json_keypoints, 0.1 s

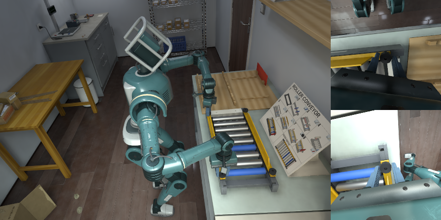R 373 -427 90, 0 0 -100, -100 -7 0, 33. L 373 29 89, -1 1 -100, 32 95 0, 35. Base. Camera 224 -1063 972, -8 79 -61, 99 2 -12
{"right": {"points": [373.2, -427.3, 210.2, 399.4, -425.1, 90.2, 346.5, -428.8, 90.3]}, "left": {"points": [374.1, 28.5, 208.9, 382.0, 55.2, 89.0, 364.3, 3.4, 88.8]}, "base": [0.0, 0.0, 0.000]}

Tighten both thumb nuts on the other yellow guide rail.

{"right": {"points": [372.6, -427.2, 210.6, 403.3, -424.8, 90.6, 341.5, -428.9, 90.7]}, "left": {"points": [373.6, 28.7, 209.0, 383.0, 58.5, 89.1, 362.5, 0.4, 88.9]}}
